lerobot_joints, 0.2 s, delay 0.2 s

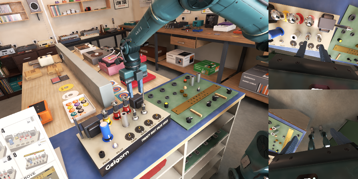R joints 102 12 -85 79 -80 99 -112, 481 -11 324, 0 0 -100, 0 -100 0, 110. L joints 45 134 -91 95 122 -56 -1, 61 671 191, 0 1 -100, 74 -67 -1, 42. Torso joints 500. Base. Camera -475 520 542, 82 24 -52, 21 -97 -12
{"right_j1.pos": 101.7, "right_j2.pos": 12.4, "right_j3.pos": -85.0, "right_j4.pos": 78.8, "right_j5.pos": -80.1, "right_j6.pos": 99.5, "right_j7.pos": -112.2, "right_grip.pos": 100, "left_j1.pos": 44.8, "left_j2.pos": 134.1, "left_j3.pos": -90.6, "left_j4.pos": 95.3, "left_j5.pos": 121.8, "left_j6.pos": -55.8, "left_j7.pos": -0.8, "left_grip.pos": 38, "t1.pos": 500.1, "forward.pos": 0.0, "left.pos": 0.0, "turn_left.pos": 0.0}

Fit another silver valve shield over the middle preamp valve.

{"right_j1.pos": 101.8, "right_j2.pos": 12.4, "right_j3.pos": -85.0, "right_j4.pos": 78.7, "right_j5.pos": -80.0, "right_j6.pos": 99.5, "right_j7.pos": -112.3, "right_grip.pos": 100, "left_j1.pos": 36.3, "left_j2.pos": 130.0, "left_j3.pos": -78.7, "left_j4.pos": 106.4, "left_j5.pos": 116.3, "left_j6.pos": -51.7, "left_j7.pos": 11.9, "left_grip.pos": 38, "t1.pos": 499.0, "forward.pos": -0.2, "left.pos": -0.1, "turn_left.pos": 0.0}
